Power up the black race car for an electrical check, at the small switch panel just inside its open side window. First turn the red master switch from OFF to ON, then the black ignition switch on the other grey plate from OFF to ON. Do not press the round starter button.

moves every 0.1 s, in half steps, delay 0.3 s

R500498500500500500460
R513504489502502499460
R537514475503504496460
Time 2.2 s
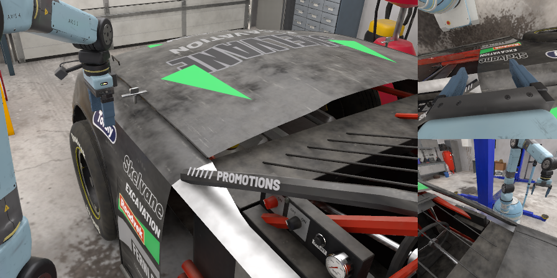C531 R430626489500600500447500585094e411531385

R560524459504508494460
R576534450504510494461
R583536446505510493500
R583536446507510492500
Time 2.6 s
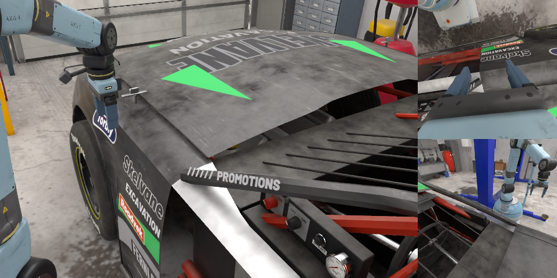C531 R435628485502600501448500586074e411531384

R583536446506512490500
R585536447506514490500
R585536447506514490500
R585534447508514489500
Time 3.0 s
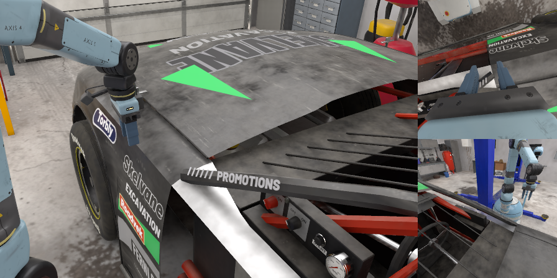C531 R453636474507600505455498589039e411530378

R584534450510516488500
R585536451510516488500
R587536451511518486500
R588536452513520485500
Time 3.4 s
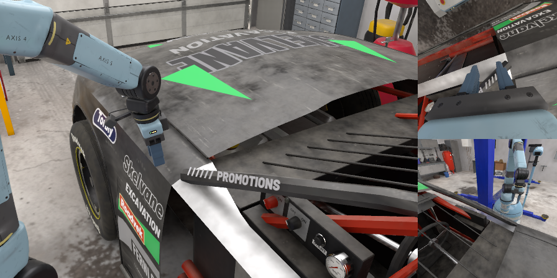C531 R471644464515598510465496593039e412530376

R588534452515522486500
R590536456517524485500
R585532460521524483500
R581530465522526482500
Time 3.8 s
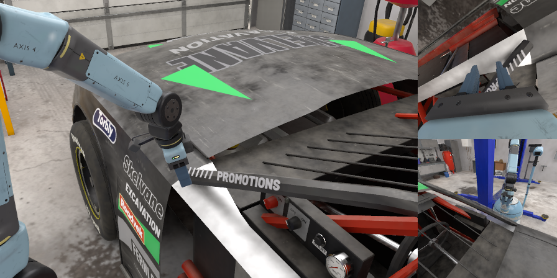C531 R490653454525595516477490597039e414530378

R574524468523526484500
R564522475523524484500
R554516483523522484500
R543512488521518488500
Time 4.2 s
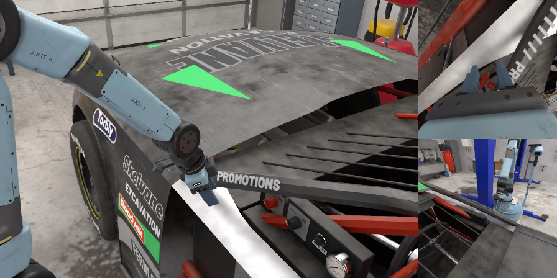C531 R508660446539589524493477597039e419531383

R537508489520516490500
R533508490522516489500
R532510493525518488500
R533508495528520489500
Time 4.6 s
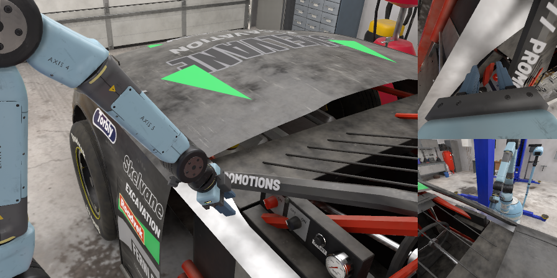C531 R519664442551580531505462592039e426532386

R532504498530518490500
R528502498530518490500
R524502499532518489500
R521500503532516489500
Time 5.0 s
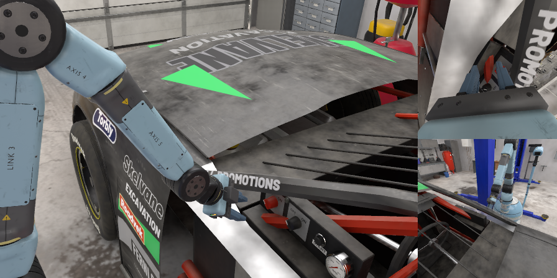C531 R526666441562569537513444582039e433534388

R519500502533514490500
R515498504533514490500e546516508
R513496503531514491500
R508496503528512493500
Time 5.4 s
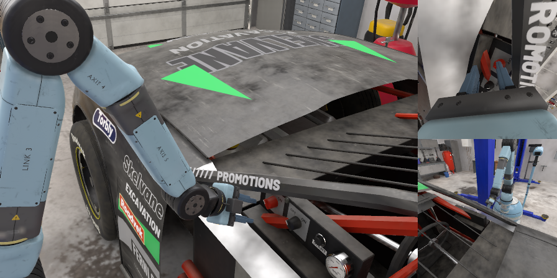C531 R532667441571555544517426565039e442536391

R506496504522508494500
R505498502513504496500
R503496501507502496500
hold
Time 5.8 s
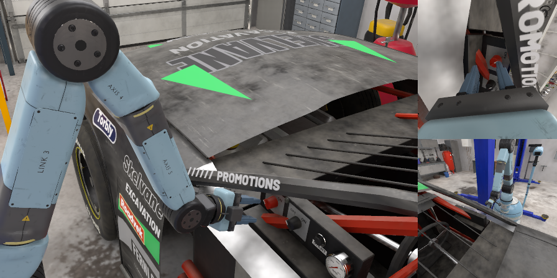C531 R534667442578541547518413545039e450539393

R497498499500500500500
hold
hold
hold
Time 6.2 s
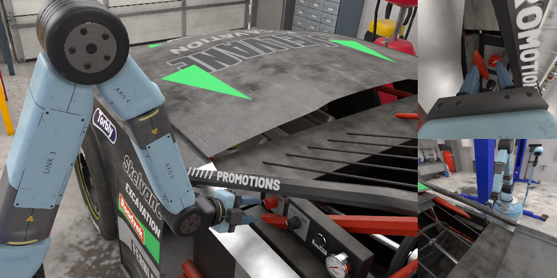C531 R535667442579537548517410541039e453541394

R500496500
R500494500
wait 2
R500498500502500499500
R509498505507500488500
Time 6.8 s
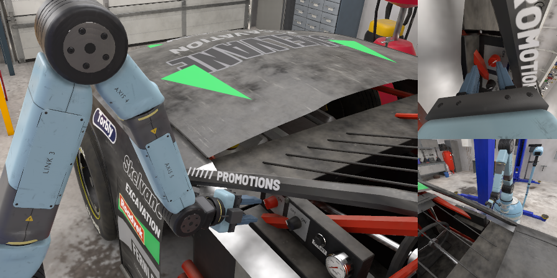C531 R535666442579537548517410541039e453541394

R519498511514500478500
R523500515517500472500
R522498514518500469500
R521498512516500470500
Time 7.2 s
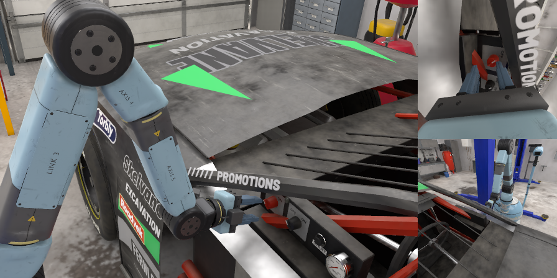C531 R536666443581531549512408538039e455542395

R519496511515500475500
R517498512510500484500
R519498511506500490500
R516496510
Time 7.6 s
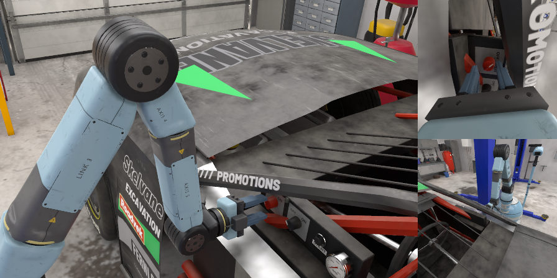C531 R541667446585508552493404526039e471552403

R512496507501500497500
R506496504
R503498501
hold
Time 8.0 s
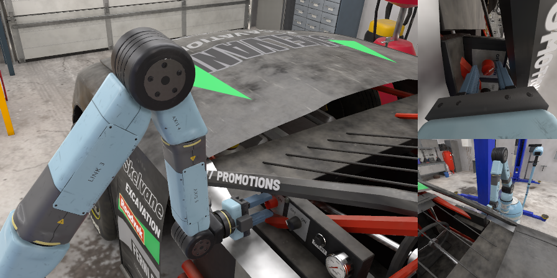C531 R545666448586500552487403522039e477557406

R500498500500500500461
hold
hold
hold
hold
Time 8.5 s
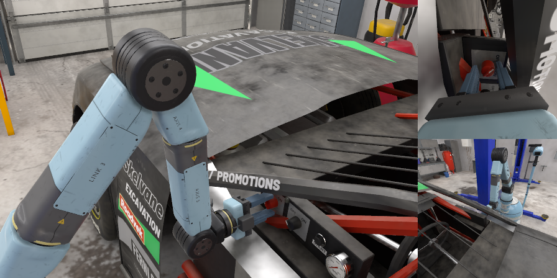C531 R545667449586500552487403522039e477557406

hold
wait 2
R497498499522500514500
R497498499547500528500
R497498499571500541500
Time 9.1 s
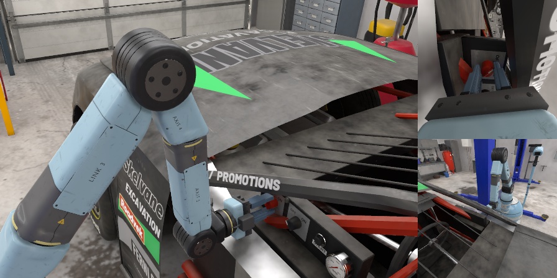C531 R545666449586500552487403522029e477557406

R497498499585500552500
R497498499592500555500e525506452
R497498499593498554500e525508452
R497498499591498553500
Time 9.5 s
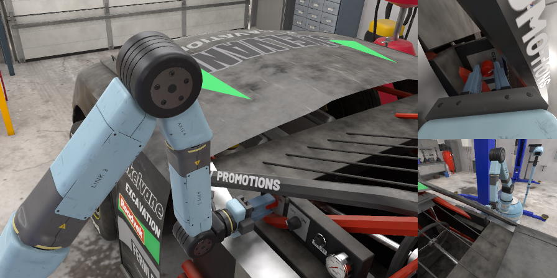C531 R545666449586500551509402484029e480557401

R497498499585498550500
R497498499569498542500
R497498499551498531500
R497498499527498518500
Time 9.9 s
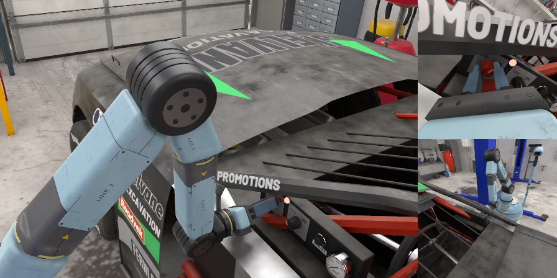C531 R545666449586499551542443429029e486559391

hold
hold
R497498499503498501510
hold
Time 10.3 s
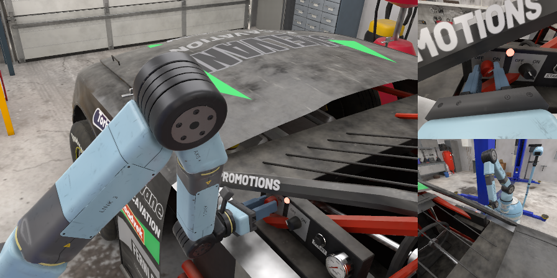C531 R545666449586500551549474417029e489561383

hold
hold
R497498499497500499500
R490498494488500493500
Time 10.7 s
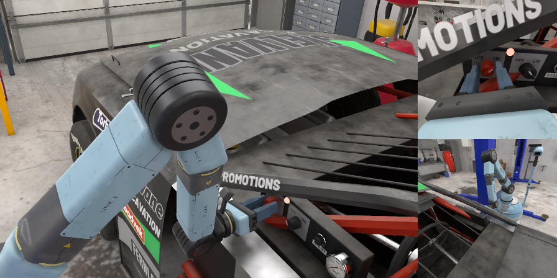C531 R545666449586500552550475417039e489561383

R479496488475500485500
R472496483468500480500
R471496481465500479500
R478498477466500481500
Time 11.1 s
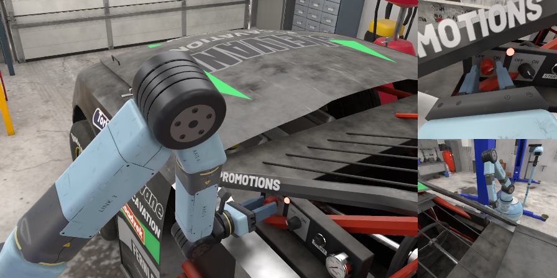C531 R544667448586500552549469419039e489561384

R486498471466500481500
R501498462466500481500
R513496454468500480500
R523496447468500480500
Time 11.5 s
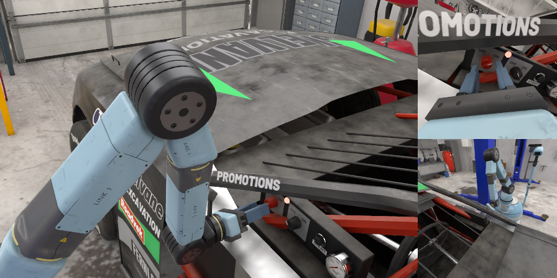C531 R539667443585500552543443430039e486558387

R529498446465500479500
R533496448465500479500e497498495
R533498457466500481500
R531498472468502480500
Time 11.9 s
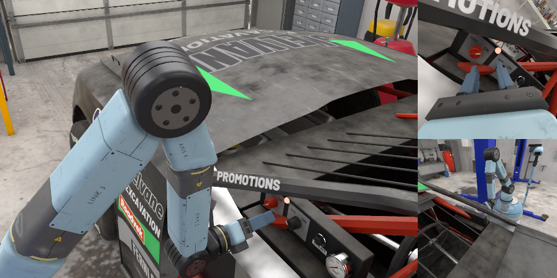C531 R542667434585500552532422447039e484557385

R529498486468502480500
R523498502466500481500
R520496508466500481500
R519496511466500481500
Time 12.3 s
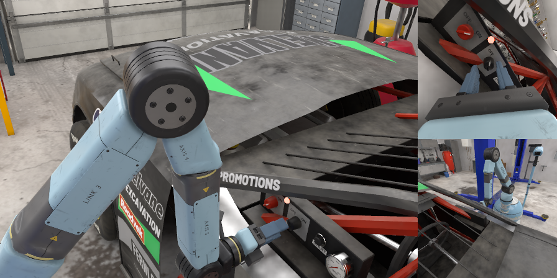C531 R549667426586500552519407468039e484557385

R518498509466500481500
R516496510468500480500
R512496507468502480500
R510496506466502481500
